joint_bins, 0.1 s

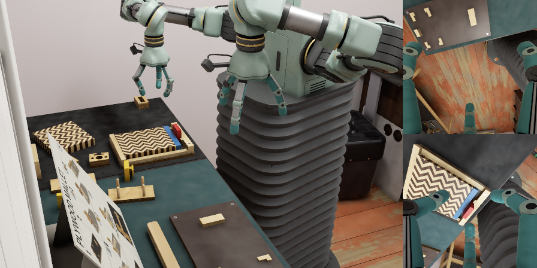R joints 98 57 -83 134 -118 118 52, 356 -240 168, 2 1 -100, -97 24 -1, 70, tips 0 -43 147, 37 22 146, -37 21 147. L joints 128 50 -102 98 -111 130 -89, 451 296 322, 0 0 -100, 0 -100 0, 142, tips 0 82 147, 71 -41 147, -71 -41 147. Torso joints 349. Base. Camera 1146 1043 812, -53 -70 -47, -80 60 0

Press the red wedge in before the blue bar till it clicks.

done
